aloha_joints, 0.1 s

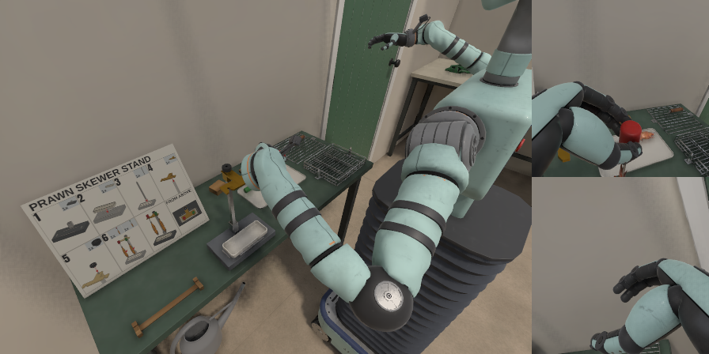R joints 7 78 17 110 127 -50 66, 447 -327 470, 20 93 -31, 98 -21 0, 49, tips 13 8 105, 20 71 105, 5 70 105. L joints -22 63 32 121 131 -67 40, 330 343 326, 2 -80 -59, -100 2 -5, 16, tips 13 -24 104, 20 -53 105, 5 -52 105. Torso joints 375. Base. Camera -71 770 727, 57 -53 -63, -69 -72 -2
[-0.376, 1.104, 0.565, 2.119, 2.288, -1.174, 0.700, 0.20, 0.013, -0.024, 0.104, 0.020, -0.053, 0.105, 0.005, -0.052, 0.105, 0.114, 1.366, 0.297, 1.925, 2.218, -0.874, 1.152, 0.61, 0.013, 0.008, 0.105, 0.020, 0.071, 0.105, 0.005, 0.070, 0.105, 0.375, 0.000, 0.000, 0.000]

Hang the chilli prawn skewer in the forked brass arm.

[-0.400, 1.098, 0.624, 2.015, 2.340, -1.258, 0.653, 0.02, 0.014, -0.036, 0.100, 0.019, -0.045, 0.103, 0.005, -0.048, 0.103, 0.113, 1.366, 0.297, 1.926, 2.217, -0.873, 1.153, 0.62, 0.013, 0.008, 0.105, 0.020, 0.071, 0.105, 0.005, 0.070, 0.105, 0.375, 0.000, 0.000, 0.000]
